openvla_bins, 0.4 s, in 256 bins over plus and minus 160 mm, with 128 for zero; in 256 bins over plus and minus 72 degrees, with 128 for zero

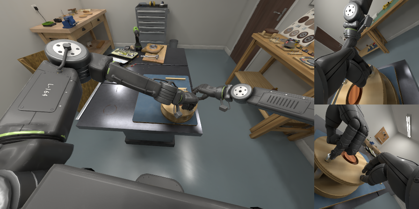R 202 -39 564, -31 37 88, -69 -72 6, 6, tips 14 30 104, 17 48 105, 3 49 105, -11 49 103, -23 51 92. L 163 20 510, 24 53 81, -90 43 -1, 0, tips 17 -37 67, 15 -40 104, 5 -37 62, -8 -34 56, -19 -33 50. Base. Camera 518, 0 -63 -78

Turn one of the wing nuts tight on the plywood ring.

129 128 128 128 128 128 60 127 129 128 128 128 128 128 128 128 128 128 128 128 128 128 113 126 130 128 128 128 0 128 128 128 127 126 129 128 128 128 128 128 128 128 128 128 128 128 128
